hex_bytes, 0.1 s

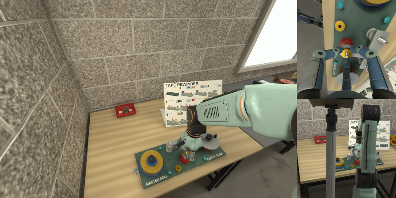R 188 548 311, 0 100 -1, 1 1 100, 24, tips 0 -19 146, 18 8 146, -17 10 146. Base. Camera 619, 0 58 81, 100 0 0

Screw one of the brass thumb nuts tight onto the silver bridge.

8017FA801803803A91F06800800800800800800800800800800800800
